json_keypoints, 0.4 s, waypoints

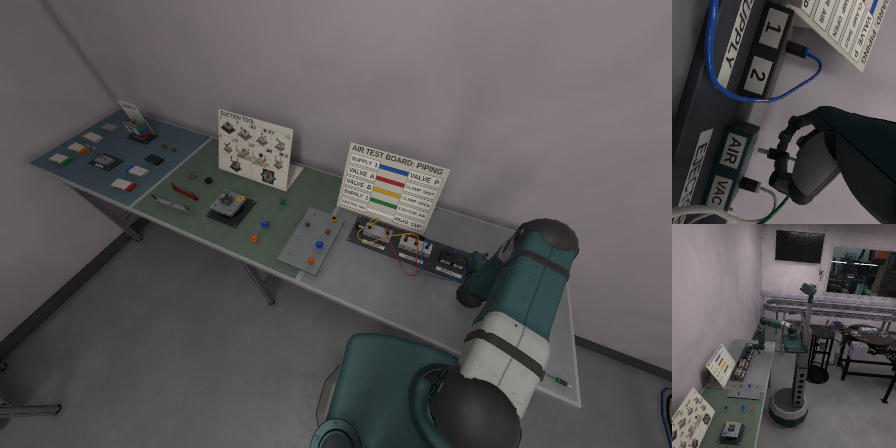R 596 -230 940, 49 -78 -39, 87 46 16, 2, tips 17 34 107, 24 55 108, 6 45 62. Base. Head 18 55. Camera 9 195 1799, 55 18 -82, 31 -95 0
{"arm": {"points": [537.6, -136.2, 987.3, 586.6, -234.9, 938.6, 605.5, -224.8, 942.1], "thumb": [17.0, 33.5, 107.0], "index": [23.9, 55.2, 108.4], "middle": [6.4, 45.4, 62.3]}, "base": [0.0, 0.0, 0.000], "head": [0.313, 0.958]}

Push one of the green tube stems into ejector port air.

{"arm": {"points": [538.0, -136.3, 988.2, 587.2, -234.4, 938.8, 604.7, -225.2, 941.9], "thumb": [20.0, 41.5, 102.0], "index": [20.6, 44.7, 101.4], "middle": [6.4, 45.4, 62.4]}}
